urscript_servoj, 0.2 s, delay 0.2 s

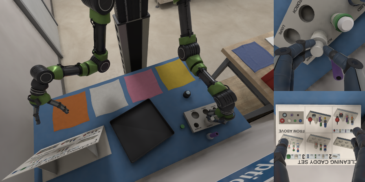R joints 64 12 117 9 -76 -145, 389 -657 1057, 55 0 -83, -8 100 -5, 126, tips 0 -75 146, 12 74 147, -12 74 147. L joints -3 35 64 -19 -68 -144, 719 211 917, -5 -5 -100, 87 49 -6, 13, tips 0 14 143, 12 -16 145, -12 -17 146. Torso joints 675. Base. Camera 765 -294 1738, -44 15 -88, 37 93 -3
servoj([1.1175, 0.2056, 2.0342, 0.1527, -1.3306, -2.5250]) # right
rq_move(0) # right
set_thumb([0.000, -0.075, 0.146]) # right
set_index([0.012, 0.074, 0.147]) # right
set_middle([-0.012, 0.074, 0.147]) # right
servoj([-0.0543, 0.6023, 1.1218, -0.3377, -1.1824, -2.5203]) # left
rq_move(229) # left
set_thumb([0.000, 0.014, 0.143]) # left
set_index([0.012, -0.016, 0.145]) # left
set_middle([-0.012, -0.017, 0.146]) # left
set_torso([0.675])
set_base([0.000, 0.000, 0.0000])

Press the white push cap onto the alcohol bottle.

servoj([1.1122, 0.2074, 2.0327, 0.1472, -1.3309, -2.5219]) # right
servoj([-0.0547, 0.6040, 1.0845, -0.3424, -1.1538, -2.5080]) # left
rq_move(255) # left
set_thumb([0.000, -0.011, 0.131]) # left
set_index([0.012, 0.005, 0.136]) # left
set_middle([-0.012, 0.007, 0.136]) # left
set_base([0.000, 0.000, 0.0001])
